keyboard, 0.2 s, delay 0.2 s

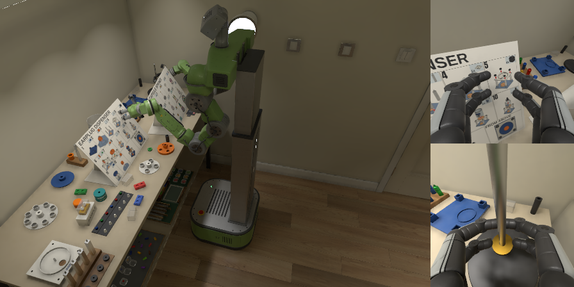R -466 1057 1979, -88 46 -6, -7 0 100, 0, tips 18 -9 131, 18 4 130, -18 24 130, -18 -24 130. L -511 922 1385, -72 45 52, 58 0 81, 40, tips 18 28 147, 18 -28 147, -18 -28 147, -18 28 147. Base. Camera 1150, -1 64 77, 100 1 0

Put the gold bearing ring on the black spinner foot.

R> f16
